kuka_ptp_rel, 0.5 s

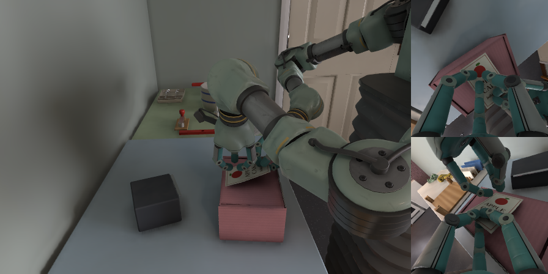R joints 57 46 -99 132 -3 -50 -123, 436 -24 143, 61 70 -37, 21 -59 -78, 0, tips 0 -7 147, 8 3 147, -8 4 147. L joints 66 17 -64 91 -138 108 -63, 509 -14 152, -3 -34 -94, -7 -94 34, 12, tips 0 14 147, 12 -7 147, -12 -7 147. Torso joints 416. Base. Camera 553 559 509, 4 -90 -44, -100 -2 -5

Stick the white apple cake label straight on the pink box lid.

R: PTP_REL {A1 0.06, A2 0.17, A3 -0.02, A4 -0.06, A5 -0.13, A6 0.29, A7 0.03}
R: GRIP(0.0)
L: PTP_REL {A1 -2.32, A2 -0.92, A3 -1.12, A4 -1.83, A5 -1.01, A6 -3.19, A7 0.07}
L: GRIP(12.0)
